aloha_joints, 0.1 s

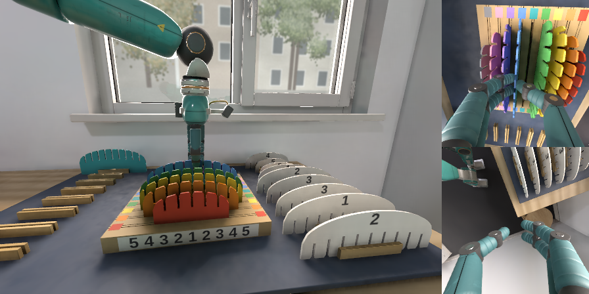R joints 123 100 -75 124 113 -95 52, 398 -304 264, 7 1 -100, 100 1 7, 19, tips 0 -19 145, 12 18 147, -12 18 147. L joints 122 60 -97 102 -82 74 -94, 526 150 111, 7 5 -100, -94 -34 -8, 0, tips 0 8 145, 12 -8 146, -12 -7 146. Torso joints 399. Base. Head 12 12. Camera 189 19 220, 96 20 -21, 21 -98 0
[2.132, 1.049, -1.696, 1.774, -1.438, 1.294, -1.649, 0.00, 0.000, 0.008, 0.145, 0.012, -0.008, 0.146, -0.012, -0.007, 0.146, 2.151, 1.753, -1.305, 2.164, 1.964, -1.651, 0.912, 0.15, 0.000, -0.019, 0.145, 0.012, 0.018, 0.147, -0.012, 0.018, 0.147, 0.399, 0.000, 0.000, 0.000, 0.206, 0.208]

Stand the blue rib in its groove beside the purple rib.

[2.134, 1.049, -1.696, 1.774, -1.436, 1.296, -1.649, 0.00, 0.000, 0.007, 0.145, 0.012, -0.007, 0.146, -0.012, -0.006, 0.146, 2.151, 1.753, -1.305, 2.164, 1.964, -1.651, 0.912, 0.16, 0.000, -0.019, 0.146, 0.012, 0.018, 0.147, -0.012, 0.018, 0.147, 0.399, 0.000, 0.000, 0.000, 0.206, 0.208]
